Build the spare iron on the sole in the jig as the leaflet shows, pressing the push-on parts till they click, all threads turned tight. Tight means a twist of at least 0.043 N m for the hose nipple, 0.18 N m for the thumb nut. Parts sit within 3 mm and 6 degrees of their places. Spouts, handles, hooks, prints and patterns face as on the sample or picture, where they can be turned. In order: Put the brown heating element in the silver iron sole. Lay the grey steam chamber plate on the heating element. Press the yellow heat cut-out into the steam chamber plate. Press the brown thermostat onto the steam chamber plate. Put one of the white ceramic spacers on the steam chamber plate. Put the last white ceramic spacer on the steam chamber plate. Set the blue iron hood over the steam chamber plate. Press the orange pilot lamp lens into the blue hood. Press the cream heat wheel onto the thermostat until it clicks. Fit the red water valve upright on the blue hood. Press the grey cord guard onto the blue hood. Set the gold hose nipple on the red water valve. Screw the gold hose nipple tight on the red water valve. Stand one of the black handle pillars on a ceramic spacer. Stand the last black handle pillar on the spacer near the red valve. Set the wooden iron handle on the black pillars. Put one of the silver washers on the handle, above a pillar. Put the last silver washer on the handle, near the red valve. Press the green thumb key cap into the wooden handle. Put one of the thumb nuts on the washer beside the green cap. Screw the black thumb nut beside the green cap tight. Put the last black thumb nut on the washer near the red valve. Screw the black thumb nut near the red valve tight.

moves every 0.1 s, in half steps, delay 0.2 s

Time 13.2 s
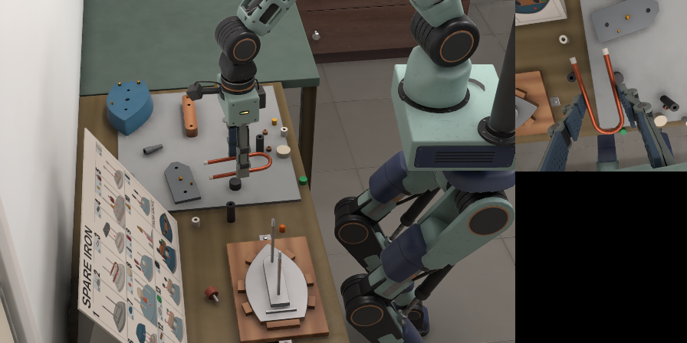C542 R492768566500600501466499594052e552641594

R517474446498464500500
R519474444500464498500
R517474446500464498500
R517474444500462500500
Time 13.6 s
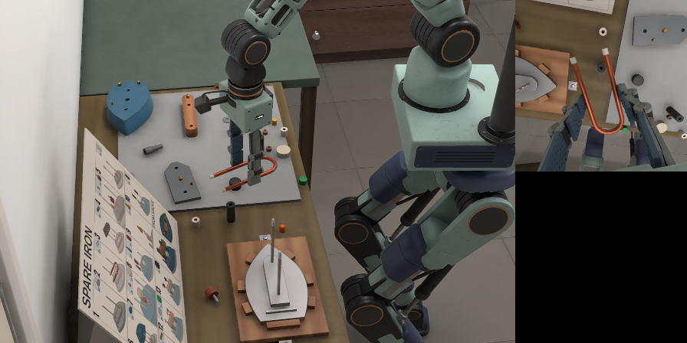C542 R495762554500600501442499581052e555640593

R517474444500462500500
R517474446500464500500
R515474444500464500500
R517474444500462500500
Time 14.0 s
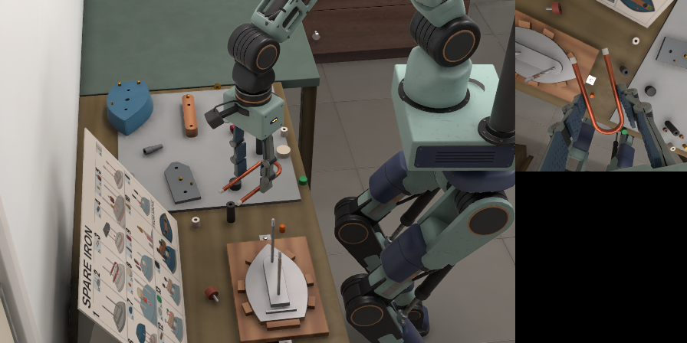C542 R499756542499600501421499562052e556640590

R517474444500462500500
R517472444500464500500
R517472446500464498500
R517474446500464498500
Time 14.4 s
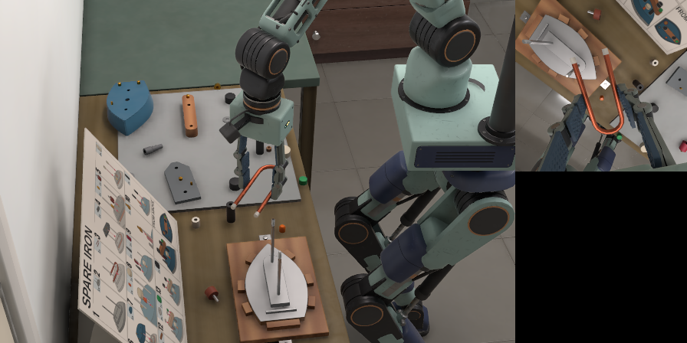C542 R503751530499600501407499537052e556641587

R517476444498462500500
R517474444498462500500
R517474444500464500500
R515480448500466500500
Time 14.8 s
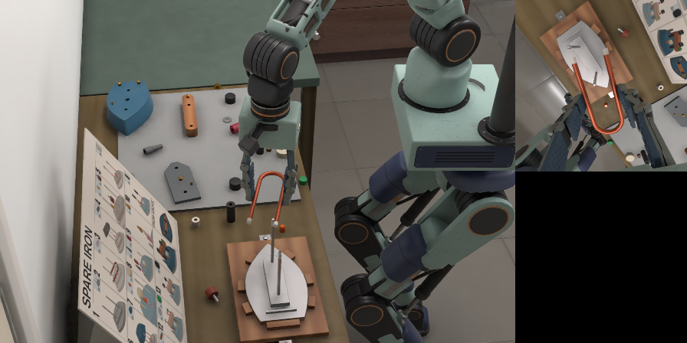C542 R506745518499600501400499510052e554643584

R512498459500472500500
R509518469500480500500
R504540483500488500500
R501552494
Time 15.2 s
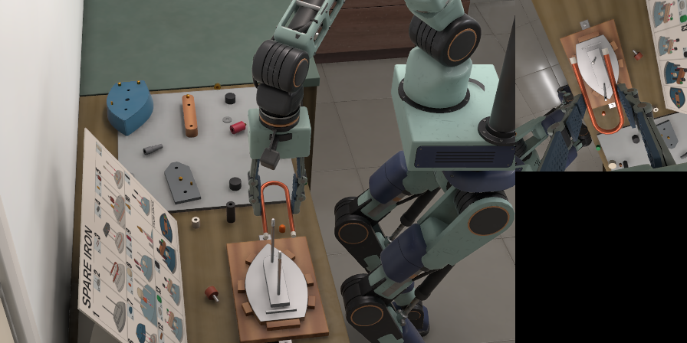C542 R509744509499600501401499489052e552646579

R500546500
R500528500
R500514500
R500504500
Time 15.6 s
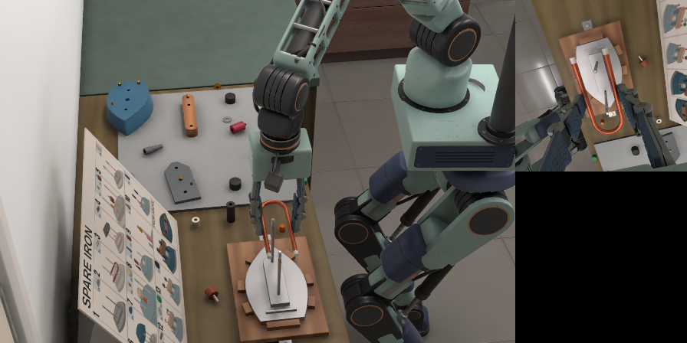C542 R509753508499600501401499486052e549648577

hold
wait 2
R500514500
R500530500
R500550500
